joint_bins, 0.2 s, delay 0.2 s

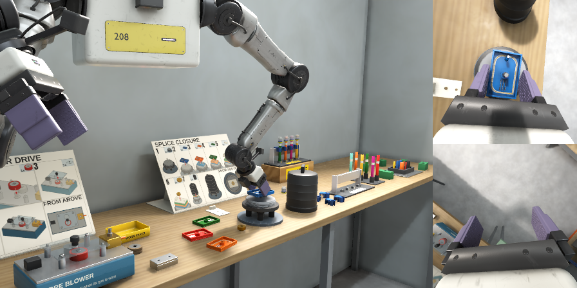R joints 25 21 3 104 50 -104 132, 545 -285 438, 34 46 -82, 88 -46 10, 94. L joints -27 65 -76 103 -8 -76 14, -107 494 120, -12 62 -77, 98 19 0, 56. Torso joints 700. Base. Camera 1092 -363 502, -86 48 -15, 49 87 1

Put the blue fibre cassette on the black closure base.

128 128 128 128 128 128 128 255 129 126 128 124 128 130 127 136 128 128 128 128
